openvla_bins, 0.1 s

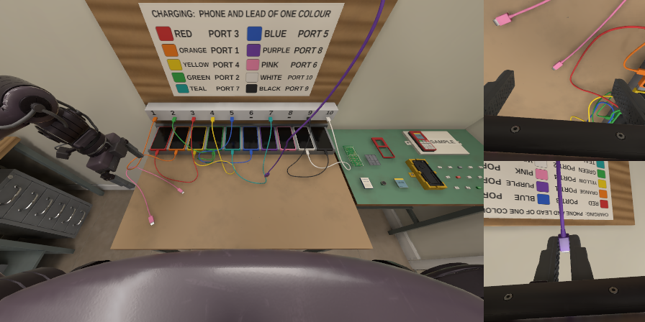R 154 -218 161, -42 -34 84, -88 39 -28, 11. L -359 28 540, 25 53 81, -12 -82 56, 110. Base. Head 0 55. Camera 637, 0 -57 -82

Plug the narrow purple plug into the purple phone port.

124 133 137 128 128 128 0 128 128 128 128 128 128 255 128 128 128 128 128
